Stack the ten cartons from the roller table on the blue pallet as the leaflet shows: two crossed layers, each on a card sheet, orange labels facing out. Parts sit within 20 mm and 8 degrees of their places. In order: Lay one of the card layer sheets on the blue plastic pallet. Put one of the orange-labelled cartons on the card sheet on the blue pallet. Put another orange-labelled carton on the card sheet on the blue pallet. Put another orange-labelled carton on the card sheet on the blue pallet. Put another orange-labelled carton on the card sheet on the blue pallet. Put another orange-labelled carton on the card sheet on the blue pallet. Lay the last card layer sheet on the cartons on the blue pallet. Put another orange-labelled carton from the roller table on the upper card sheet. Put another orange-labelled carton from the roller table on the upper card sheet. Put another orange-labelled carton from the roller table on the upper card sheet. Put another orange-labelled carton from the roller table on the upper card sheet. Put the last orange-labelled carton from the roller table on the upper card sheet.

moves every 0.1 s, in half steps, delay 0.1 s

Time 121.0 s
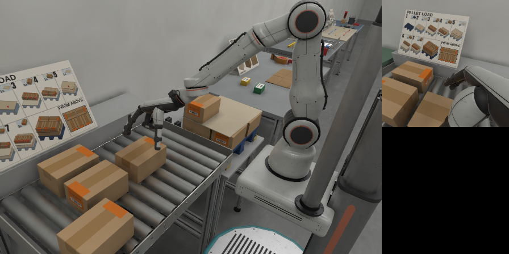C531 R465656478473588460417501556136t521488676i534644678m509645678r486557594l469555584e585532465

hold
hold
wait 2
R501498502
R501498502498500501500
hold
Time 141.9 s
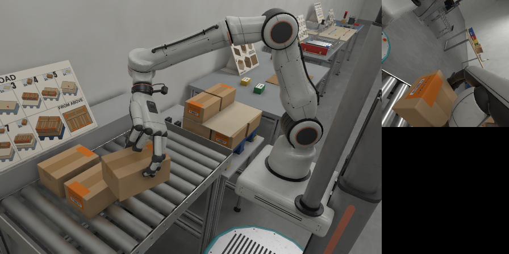C531 R473636426466591476558500419111t522501677i534634678m509634678r486560580l469559572e571536462

R561476585501524497500
R562478587501524497500
R562478589501524497500
R560480590501526497500
R560482590501526497500
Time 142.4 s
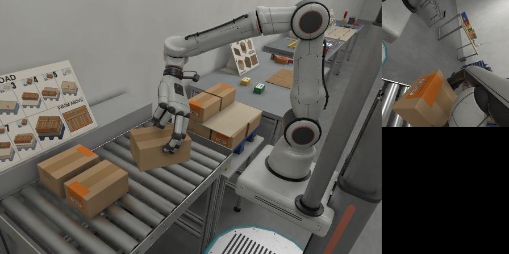C531 R489630450461591484538500408111t522501677i534634678m509634678r486560580l469559572e592531463

R560484588502526499500
R560486588502526499500
R560486588503526497500
R560488590503526497500
R560490588501526497500
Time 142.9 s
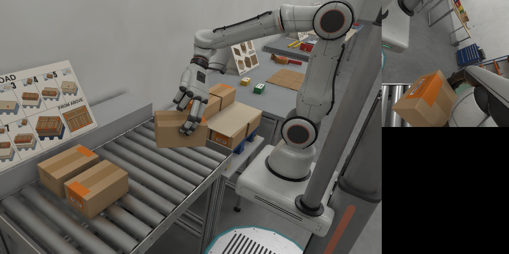C531 R505626474459591494514500401111t522501677i534634678m509634678r486560580l469559572e606530459

R560490590501526497500
R560492590503526497500
R558494591503526497500
R558496589503524497500
R558496591503524497500
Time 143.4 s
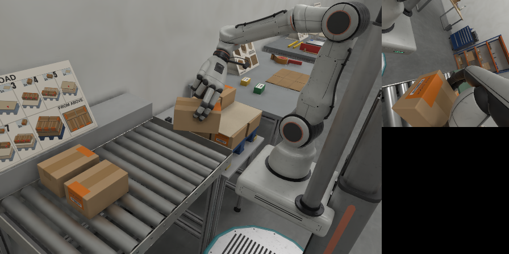C531 R521625499458591503490499401111t522501677i534634678m509634678r486560580l469559572e608530455

R559498592503526497500
R558500591503524497500
R558502589503524497500
R558502591503524497500
R558506591503522497500
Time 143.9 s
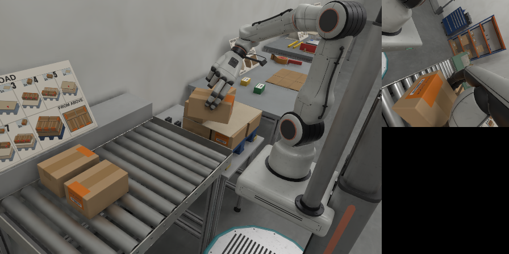C531 R537625523460591512468499405111t522501677i534634678m509634678r486560580l469559572e605530459

R558508591504522499500
R558512589504522499500
R556516589503520497500
R552524584503518497500
R547530573503516497500
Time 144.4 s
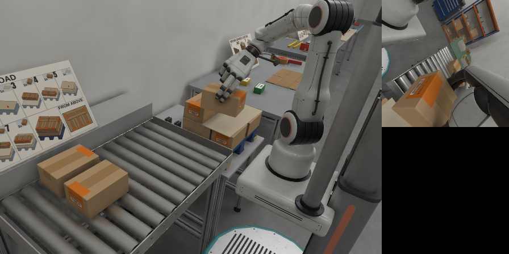C531 R553630547464591520450499413111t522501677i534634678m509634678r486560580l469559572e603531472

R534530552503512497500
R521526533504508499500
R509514514
hold
R500496500501502497500
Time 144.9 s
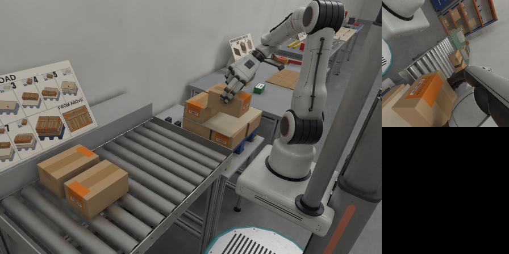C531 R559637558466591523444500417111t522501677i534634678m509634678r486560580l469559572e603532479

hold
hold
hold
hold
R499498496
hold
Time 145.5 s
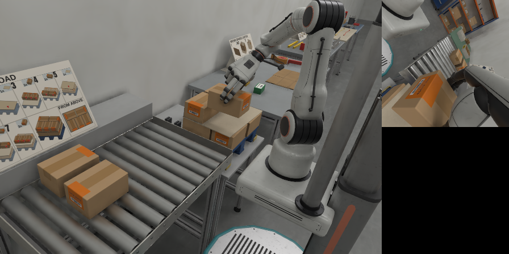C531 R559637558467591524443501418111t522501677i534634678m509634678r486560580l469559572e603532478

hold
hold
R503512497503498501500
R506530494503498503500
R504550494
R502562499
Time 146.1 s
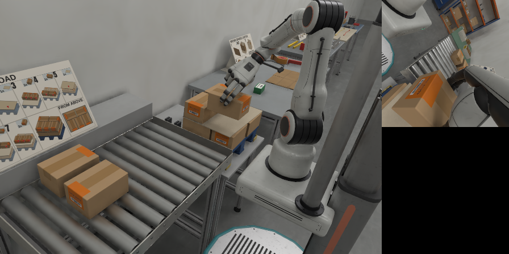C531 R560642557465591525444501417111t522501677i534634678m509634678r486560580l469559572e603532481

R500570500
R498568501
R493556504
R490540507t499533499i500483501m499483499r499501499
R491528505
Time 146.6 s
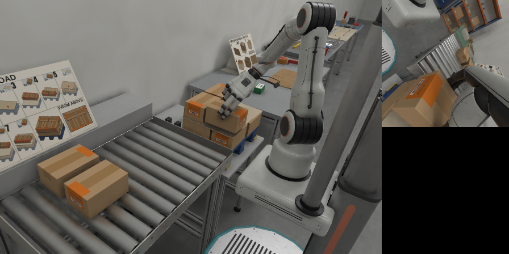C531 R558660558465591524444501417111t522501677i534634678m509634678r486560580l469559572e602536491

R496518501
R499506498
hold
hold
R500504500t501517501i500492501m500492500
Rt501500500i500500501m500499500l500500501
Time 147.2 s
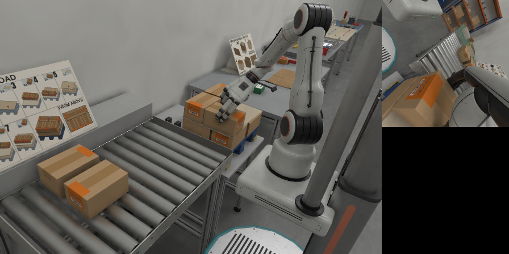C531 R557663559465590524444500417112t521501677i534634678m509634677r485560579l469559572e602536493

R499502498t500499500i500501500m500501500l500500501
R499498498t500499500i500501500m500501500l501500500
R500482500t500499500i500501499m500502500l501500500
R499464498t500499500i500502500m500502500
R496440493503502501500t500493500i500507500m500508500r500498505l501498503
R484430484503506503500t500492500m500507500l501496505
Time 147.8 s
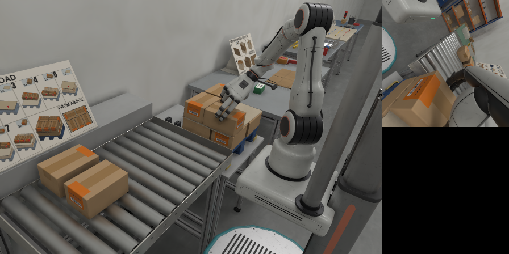C531 R557656559465590526443501418123t521495676i534640678m509639678r485560580l469559573e602534488

R456436468506512504500t501495500i500503500m500504500r501496506l501498507
R428452454507516508500r500499507l501499505
R414466448504516511500
R410474449502514514500t500501500r500500506l500500502
R407480452500512515500r500500503l500500502
